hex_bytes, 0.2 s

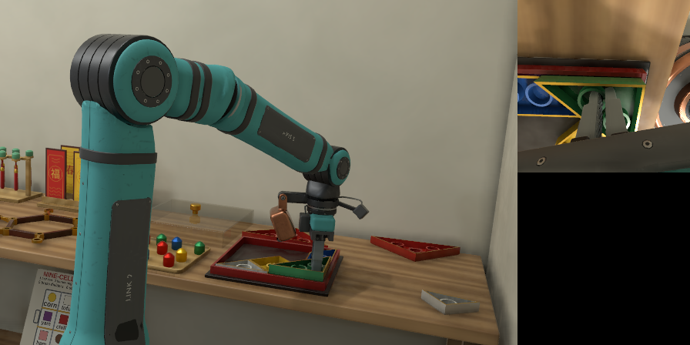R 154 423 1249, -1 100 1, 1 1 -100, 6. Camera 468, 1 18 98, 100 -7 0

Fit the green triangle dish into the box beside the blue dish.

8067FD83E800800800F57
